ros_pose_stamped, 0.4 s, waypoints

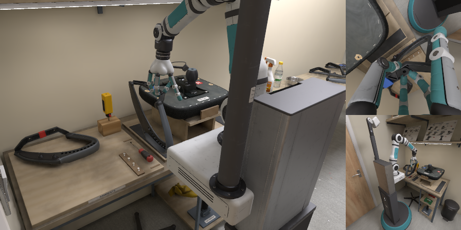R 512 4 347, 0 8 -100, 0 100 8, 23, tips 0 -18 145, 98 -32 141, 11 17 147, -11 17 147, -89 -29 145. Base. Camera -374 597 791, 71 -53 -46, -59 -81 2
pose: {position: {x: 0.5120, y: 0.0037, z: 0.3470}, orientation: {x: 0.001, y: -0.999, z: -0.039, w: 0.001}}
gripper: {position: 0.0230}
thumb: {thumb_x: 0.0000, thumb_y: -0.0183, thumb_z: 0.1447}
index: {index_x: 0.0978, index_y: -0.0318, index_z: 0.1414}
middle: {middle_x: 0.0109, middle_y: 0.0168, middle_z: 0.1470}
ring: {ring_x: -0.0112, ring_y: 0.0168, ring_z: 0.1468}
little: {little_x: -0.0889, little_y: -0.0291, little_z: 0.1447}
base: {forward: 0.0000, left: 0.0000, turn_left: 0.000}

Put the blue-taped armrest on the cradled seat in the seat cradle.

pose: {position: {x: 0.5111, y: 0.0041, z: 0.3494}, orientation: {x: 0.002, y: -0.999, z: -0.040, w: 0.002}}
gripper: {position: 0.0074}
thumb: {thumb_x: 0.0000, thumb_y: 0.0107, thumb_z: 0.1237}
index: {index_x: 0.1001, index_y: -0.0325, index_z: 0.1404}
middle: {middle_x: 0.0086, middle_y: -0.0113, middle_z: 0.1317}
ring: {ring_x: -0.0091, ring_y: -0.0112, ring_z: 0.1308}
little: {little_x: -0.0889, little_y: -0.0292, little_z: 0.1446}
base: {forward: 0.0519, left: -0.0093, turn_left: 0.000}
